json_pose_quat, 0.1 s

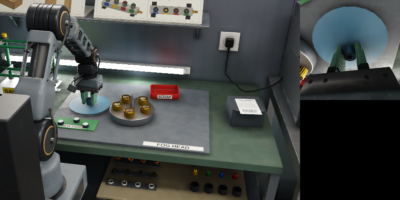R 521 -17 43, 0 0 -100, 12 99 0, 25. Base. Camera -670 -404 698, 88 11 -47, 14 -99 3
{"arm": {"position": [0.521, -0.017, 0.043], "rotation": [0.002, 0.062, 0.998, -0.001], "gripper": 0.025}, "base": [0.000, 0.000, 0.000]}

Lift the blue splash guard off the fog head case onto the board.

{"arm": {"position": [0.521, -0.017, 0.034], "rotation": [0.003, 0.062, 0.998, -0.001], "gripper": 0.019}}
